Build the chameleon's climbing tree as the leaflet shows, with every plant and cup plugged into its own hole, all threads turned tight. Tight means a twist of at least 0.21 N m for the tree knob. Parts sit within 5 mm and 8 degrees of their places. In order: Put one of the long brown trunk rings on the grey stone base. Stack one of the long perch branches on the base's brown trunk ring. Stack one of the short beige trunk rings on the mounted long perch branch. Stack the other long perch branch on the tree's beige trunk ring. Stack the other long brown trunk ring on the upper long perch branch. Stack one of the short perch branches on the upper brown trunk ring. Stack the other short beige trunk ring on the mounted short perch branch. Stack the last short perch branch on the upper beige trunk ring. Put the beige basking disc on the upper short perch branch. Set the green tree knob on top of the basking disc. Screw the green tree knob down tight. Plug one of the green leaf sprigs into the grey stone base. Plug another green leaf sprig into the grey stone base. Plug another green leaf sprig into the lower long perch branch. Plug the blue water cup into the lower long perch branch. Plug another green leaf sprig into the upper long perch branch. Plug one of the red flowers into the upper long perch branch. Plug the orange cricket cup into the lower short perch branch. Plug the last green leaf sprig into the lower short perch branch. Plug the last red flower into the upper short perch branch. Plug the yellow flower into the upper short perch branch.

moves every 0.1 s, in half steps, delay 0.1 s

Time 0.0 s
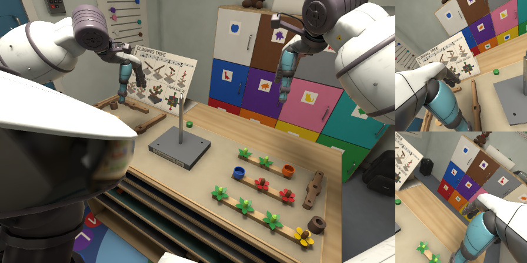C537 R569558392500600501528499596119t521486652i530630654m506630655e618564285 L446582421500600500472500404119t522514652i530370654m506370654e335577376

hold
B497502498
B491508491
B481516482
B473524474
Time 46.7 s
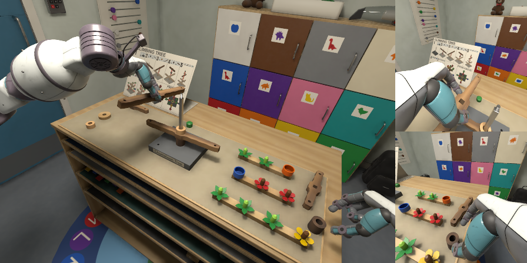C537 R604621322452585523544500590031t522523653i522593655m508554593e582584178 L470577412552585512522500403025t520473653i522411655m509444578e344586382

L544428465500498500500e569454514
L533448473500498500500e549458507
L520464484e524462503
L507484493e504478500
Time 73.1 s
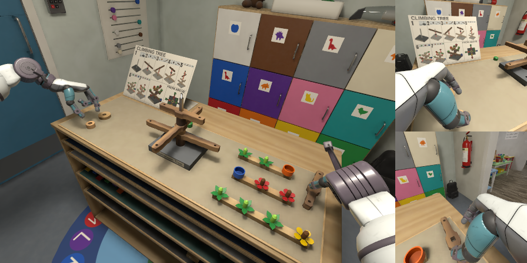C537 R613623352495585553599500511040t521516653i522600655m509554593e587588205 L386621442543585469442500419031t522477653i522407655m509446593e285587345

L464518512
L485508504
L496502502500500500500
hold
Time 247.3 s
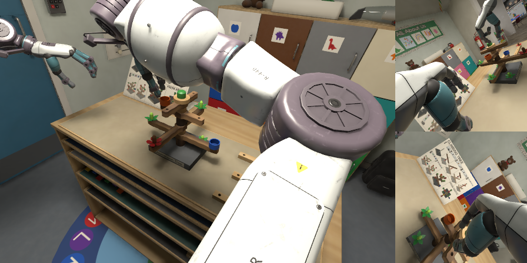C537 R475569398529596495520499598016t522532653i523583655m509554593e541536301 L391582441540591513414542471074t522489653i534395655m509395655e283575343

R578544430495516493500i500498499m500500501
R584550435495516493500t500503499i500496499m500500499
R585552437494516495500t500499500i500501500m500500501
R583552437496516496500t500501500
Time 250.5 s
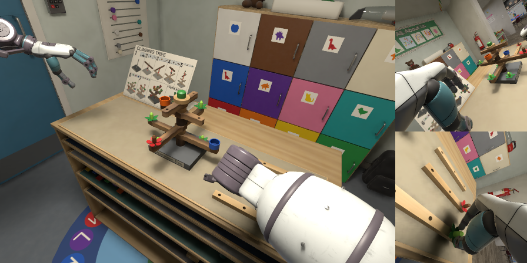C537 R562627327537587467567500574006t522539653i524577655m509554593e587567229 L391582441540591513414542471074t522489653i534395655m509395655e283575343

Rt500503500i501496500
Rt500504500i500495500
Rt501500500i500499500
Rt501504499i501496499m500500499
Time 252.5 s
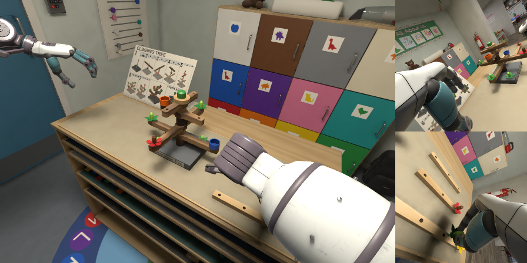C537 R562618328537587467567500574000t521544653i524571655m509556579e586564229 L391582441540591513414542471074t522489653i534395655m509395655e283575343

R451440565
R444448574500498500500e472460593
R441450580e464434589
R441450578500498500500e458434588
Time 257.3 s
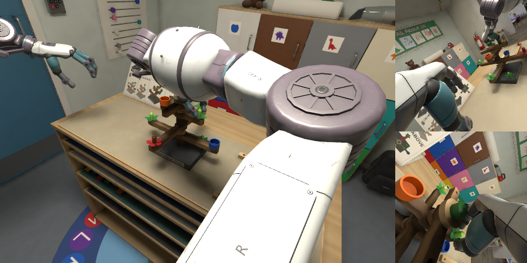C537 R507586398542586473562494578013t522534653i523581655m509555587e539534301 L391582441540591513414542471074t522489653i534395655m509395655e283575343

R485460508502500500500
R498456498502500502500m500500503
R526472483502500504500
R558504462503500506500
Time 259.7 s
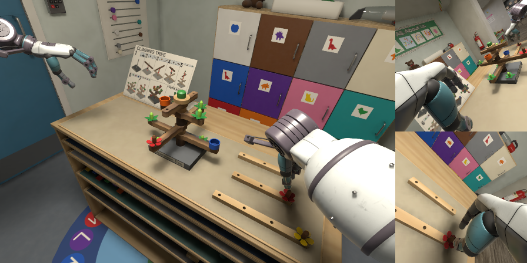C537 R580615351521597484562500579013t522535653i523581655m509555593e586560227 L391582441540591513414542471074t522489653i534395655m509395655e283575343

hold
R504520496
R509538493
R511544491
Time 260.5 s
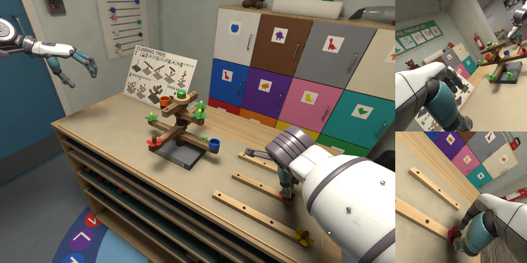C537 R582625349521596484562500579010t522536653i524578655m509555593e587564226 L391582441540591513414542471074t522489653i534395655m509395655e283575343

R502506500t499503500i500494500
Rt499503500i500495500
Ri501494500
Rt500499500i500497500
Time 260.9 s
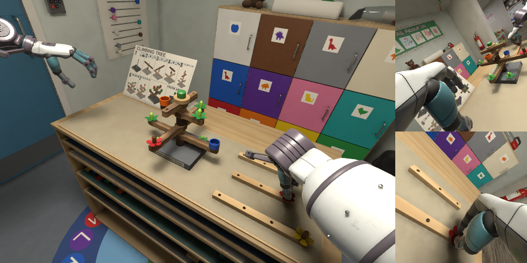C537 R582627349521596484562500579003t521540653i524572655m509555593e587565225 L391582441540591513414542471074t522489653i534395655m509395655e283575343

Rt501502499i501496498m500500499
Rt501507498i501493497m500499496
Rt501510498i501492497
Rm500500496
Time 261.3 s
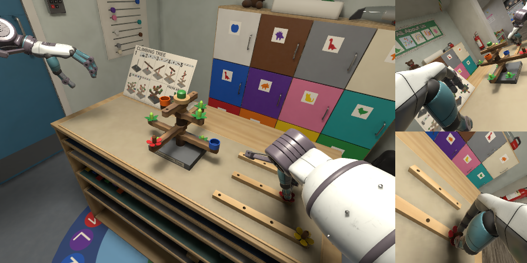C537 R582627349521596484562500579002t521540653i525570655m509554591e587565225 L391582441540591513414542471074t522489653i534395655m509395655e283575343

Rm500500496
Ri501491497m500500496
Rm500500496
Rm500500496
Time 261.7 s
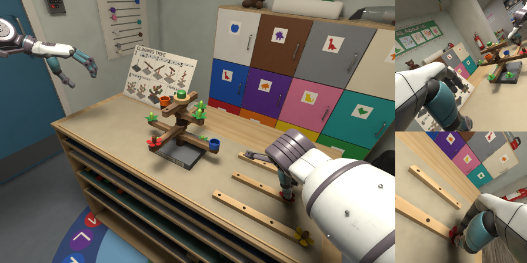C537 R582627349521596484562500579000t521541653i524570655m509554586e587565225 L391582441540591513414542471074t522489653i534395655m509395655e283575343

hold
R500496500m500500496
R500488500
R500480500
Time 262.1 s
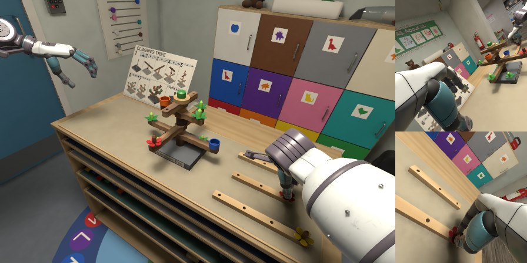C537 R582626349521596484562500579000t521541653i524569655m509554582e587565225 L391582441540591513414542471074t522489653i534395655m509395655e283575343

R500476500m500501498
R500470500
R500462500e498482498 Le500500502
R489452511500498500500e495472511
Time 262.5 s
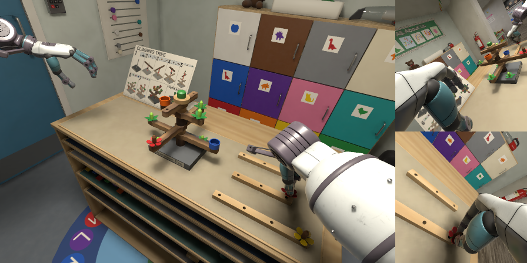C537 R582621349521597484562500579000t521541653i524569655m509555579e587563225 L391582441540591513414542471074t522489653i534395655m509395655e283575343

R468442531500496500500
R448440551500492500500
R435444563500490500500
R430450567500488500500
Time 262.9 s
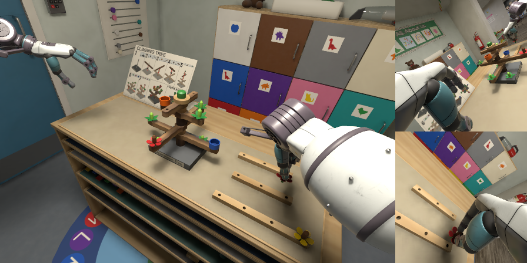C537 R575609356521597485558500581000t521542653i525569655m509555579e585557231 L391582441540591513414542471074t522489653i534395655m509395655e283575343

R428450569500488500500
R428450567500488500500e474464576
R428450569500488500500t502508498i501493498e470460573
R428450567500488500500
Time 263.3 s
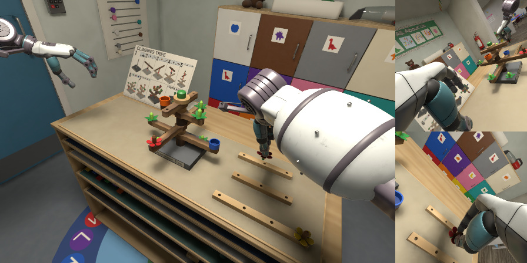C537 R560599370522597487551500586000t521542653i525569655m509555579e581551246 L391582441540591513414542471074t522489653i534395655m509395655e283575343

R428450569500488500500
R430450569502488500500
R430452567502488500500
R428452567500488500500
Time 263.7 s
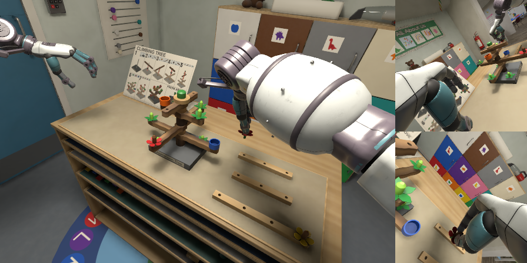C537 R545588384523597489544500590000t521542653i524569655m509555579e574544262 L391582441540591513414542471074t522489653i534395655m509395655e283575343

R428450567500488500500e452468567
R428450569502488500500e451470565
R430448569502488500500e449472561
R430452567502488500500e445476564
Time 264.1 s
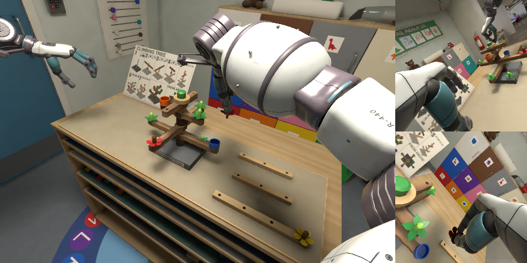C537 R530578398524597491536500593000t521542653i524569655m509555579e564538276 L391582441540591513414542471074t522489653i534395655m509395655e283575343

R430450567502488500500e441474562
R428450569500486500500
R428450569500486500500
R431454565502488500500
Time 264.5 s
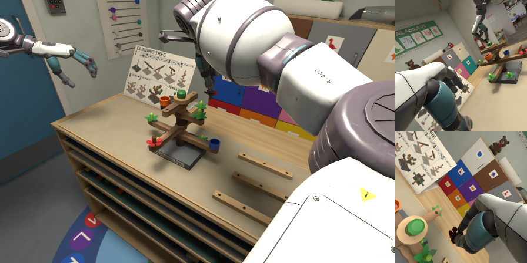C537 R515567413525597492527501596000t521542653i524569655m509555579e551533290 L391582441540591513414542471074t522489653i534395655m509395655e283575343

R435454561502490500500
R448470549502492498500
R467500531502494498500
R486518515
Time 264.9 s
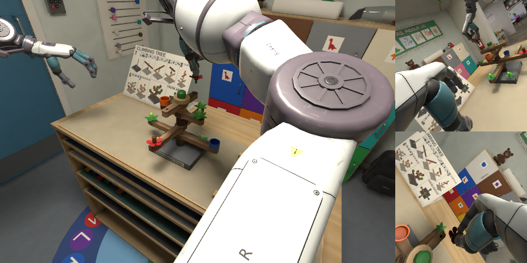C537 R503560424526597494521500598000t521542653i524569655m509555579e537530301 L391582441540591513414542471074t522489653i534395655m509395655e283575343

hold
hold
hold
hold
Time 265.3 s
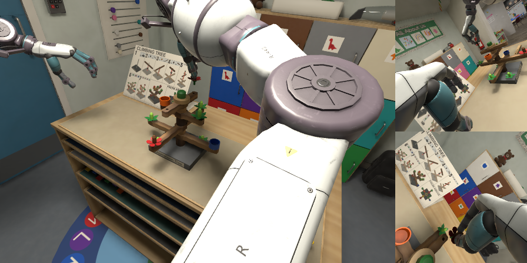C537 R502562425526597495520500598000t521542653i524569655m509555579e536531302 L391582441540591513414542471074t522489653i534395655m509395655e283575343

hold
R500520500
R500538498
R500544498
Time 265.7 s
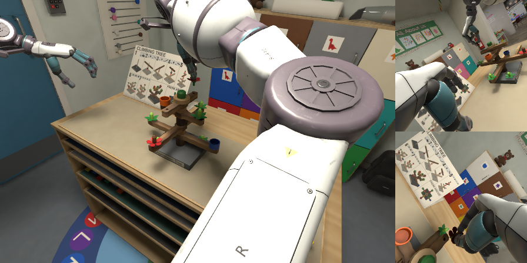C537 R502564425526597495520500598000t521542653i524569655m509555579e536532302 L391582441540591513414542471074t522489653i534395655m509395655e283575343

R500538500
R500528500
R498520500
hold
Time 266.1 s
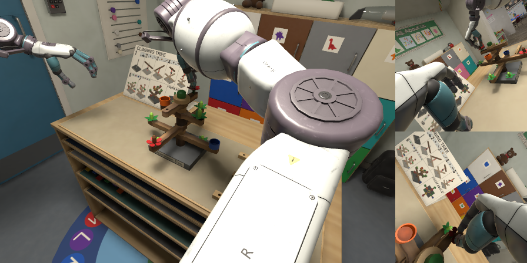C537 R502572425526597495520500598000t521542653i524569655m509555579e539535302 L391582441540591513414542471074t522489653i534395655m509395655e283575343

hold
R500500500
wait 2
R500506500
R500510500t502505498i501494498
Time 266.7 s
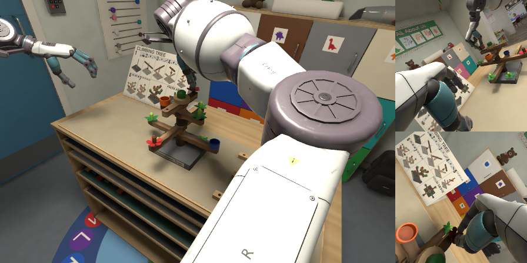C537 R502573425526597495520500598000t521542653i524569655m509555579e539536302 L391582441540591513414542471074t522489653i534395655m509395655e283575343

R500512500t500502499i500498499
R500510500t500499500i500501500
hold
Rt500499500i500501500
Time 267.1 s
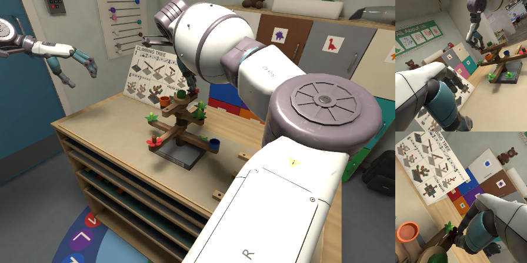C537 R502575425526597495520500598002t521541653i524570655m509555579e539537302 L391582441540591513414542471074t522489653i534395655m509395655e283575343

Rt500499500i500501500
Rt500497500i499503500
Rt501493500i499510499m500500502
Rt501493501i499510500m500497505
R500500500t500495500m500499509
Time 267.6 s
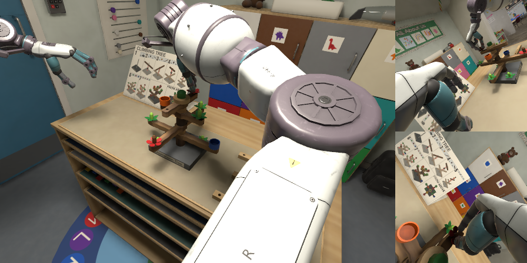C537 R502575425526597495520500598007t521538653i524574655m509555579e540537302 L391582441540591513414542471074t522489653i534395655m509395655e283575343

R498494500t500499500m500500505
R494474501t500501500m500500503
R490454499t500502500m500500503
R498448482
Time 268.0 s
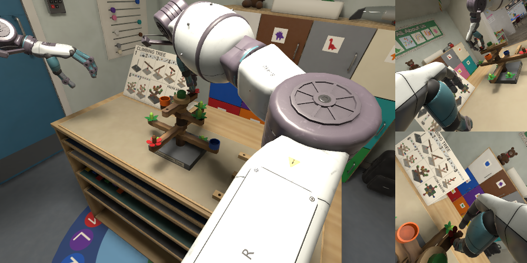C537 R501573425526597495520500598014t522533653i523582655m509554586e539536303 L391582441540591513414542471074t522489653i534395655m509395655e283575343

R514460459498502498500
R539494434498506496500m500500503
R555528419499506494500
R566546415499506494500m499500503
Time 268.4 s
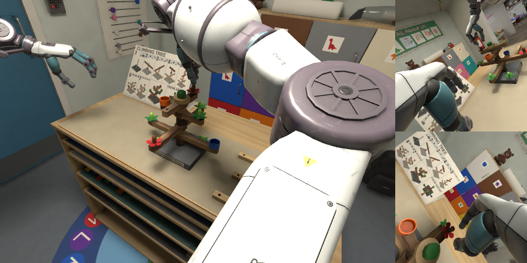C537 R504566418527596494521500598012t522535653i523582655m509554590e542532297 L391582441540591513414542471074t522489653i534395655m509395655e283575343

R564546414497506494500m499501502e568508427
R562546414496506496500e562508428
R560544412496506496500
R560544412496506496500
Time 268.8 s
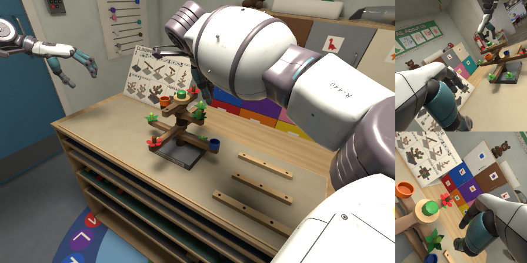C537 R517575400531595493525499597013t522535653i523582655m508554593e557534282 L391582441540591513414542471074t522489653i534395655m509395655e283575343

R562546414497506494500
R562544414497506494500
R562544414497506494500
R560544414496506496500
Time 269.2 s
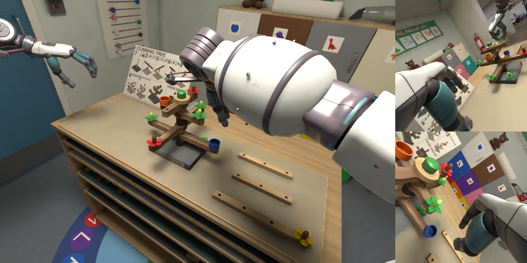C537 R530584382535593491529499596013t522535653i523582655m508554593e569538266 L391582441540591513414542471074t522489653i534395655m509395655e283575343

R560544414496506496500e537520422
R562544414494506495500
R562544414495506493500
R559544416497506494500
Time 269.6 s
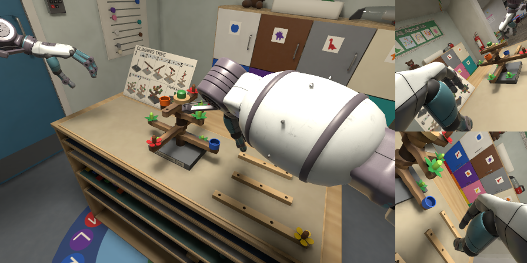C537 R543593364538592488533499594013t522535653i523582655m508554593e578543249 L391582441540591513414542471074t522489653i534395655m509395655e283575343

R559544416496506496500
R560544414496508496500e521530414
R562544414497508494500e518528411
R560544414497506494500
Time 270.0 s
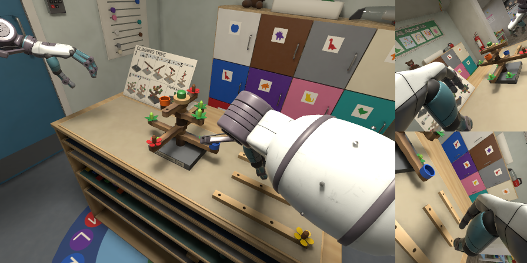C537 R556603346541590484537500593013t522535653i523582655m508554593e584551231 L391582441540591513414542471074t522489653i534395655m509395655e283575343

R559544416496506496500
R559544418496506496500
R555540423496504496500
R543532440496504496500
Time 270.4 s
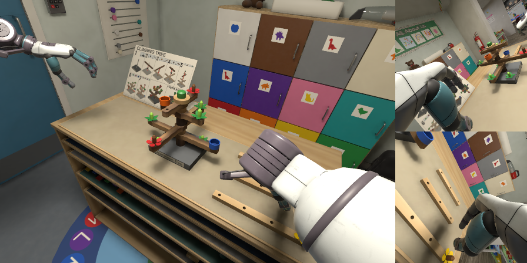C537 R569611328544588481541499591013t522535653i523582655m508554593e586559211 L391582441540591513414542471074t522489653i534395655m509395655e283575343

R528520461
R512510481
hold
hold
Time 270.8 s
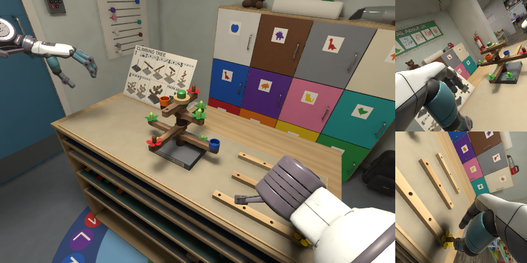C537 R575616318545587479543500590013t522535653i523582655m508554593e586564200 L391582441540591513414542471074t522489653i534395655m509395655e283575343

hold
R508516497
R517534492e497508490
R521542490e500512482
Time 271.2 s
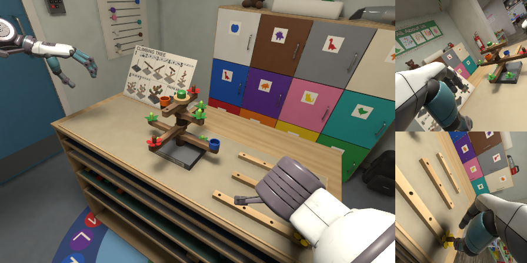C537 R576617318545587479543500590013t522535653i523582655m508554593e586565200 L391582441540591513414542471074t522489653i534395655m509395655e283575343

R519534490i500498500e498512486
R515528492t500504500i500495500
R511528491
R508514499i501495500
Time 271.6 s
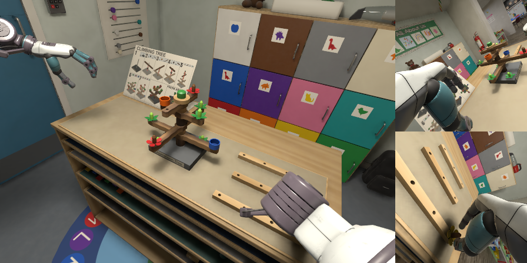C537 R580625316545587478543500590011t522535653i523580655m508554593e586567197 L391582441540591513414542471074t522489653i534395655m509395655e283575343

Rt500503500i501495500
Rt500503500i501495500
Rt499503500i500495500
Rt499503500i500495500
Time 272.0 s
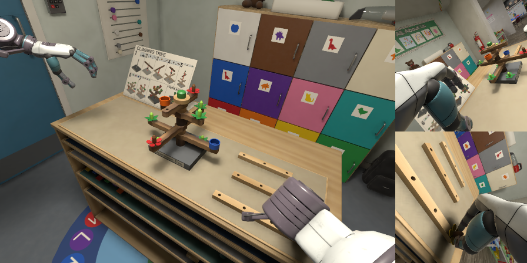C537 R581627316545587479543500590004t522540653i524574655m508554593e586568196 L391582441540591513414542471074t522489653i534395655m509395655e283575343

Rt499500500i500498500
Rt501504499i501496498m500500498
Rt501508498i501493497m501499496
Rt501509497i501492497
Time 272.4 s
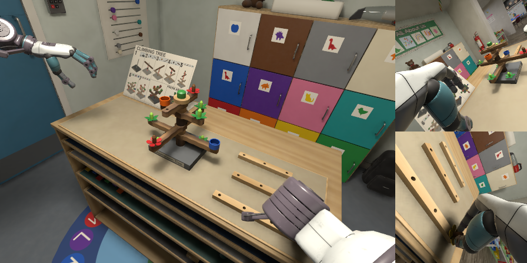C537 R581627316545587479543500590002t521540653i524571655m508554593e586568196 L391582441540591513414542471074t522489653i534395655m509395655e283575343

Rt501509498i501492498m500500496
Rm500500496
Rm500500496
Rm500500496
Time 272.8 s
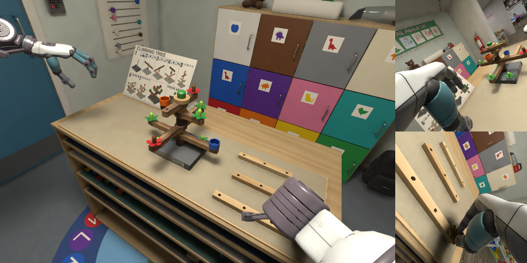C537 R581627316545587479543500590000t521542653i524571655m509554587e586568196 L391582441540591513414542471074t522489653i534395655m509395655e283575343

hold
R500498500m500500496
R500490500
R500482500m500500496
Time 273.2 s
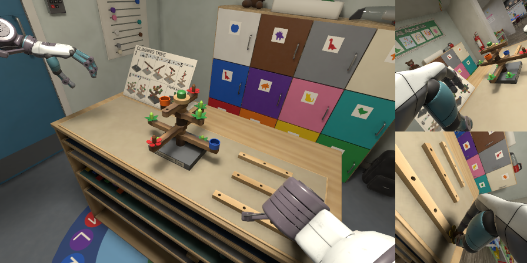C537 R581627316545587479543500590000t521542653i524570655m509554583e586568196 L391582441540591513414542471074t522489653i534395655m509395655e283575343

R500478500
R500476500
R500466500m500502499
R496456504
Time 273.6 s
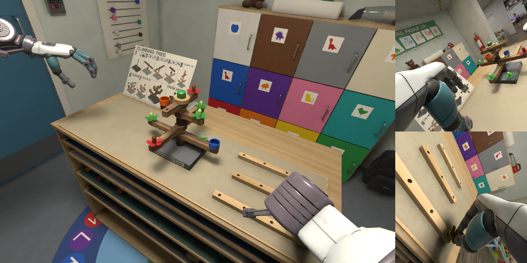C537 R581623316545587479543500590000t521543653i524570655m509554580e586567196 L391582441540591513414542471074t522489653i534395655m509395655e283575343

R474446519t502509497i501491497
R450442539e503458561
R432444555e503450583
R423452562e497444598
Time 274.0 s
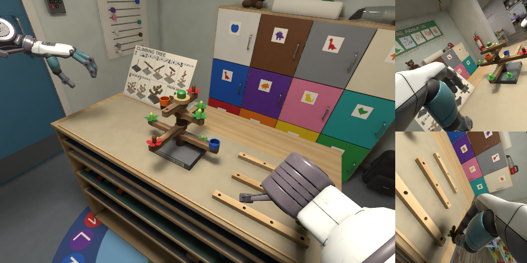C537 R576612319545587479543500591000t521543653i524570655m509556579e586563201 L391581440540591513414542471074t522489653i534395655m509395655e283575343

R419456564498498500500
R419454564
R419454562500498500500
R421454562e477450596
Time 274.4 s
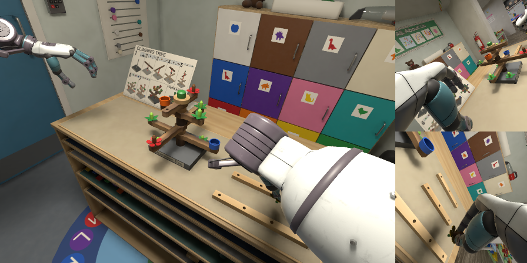C537 R559602332545587479542500591000t521543652i524570655m509556579e585552222 L391582441540591513414542471074t522489653i534395655m509395655e283575343

R419454562500498500500e472448595
R419454564500496500500e466450595
R419454564
R421454562
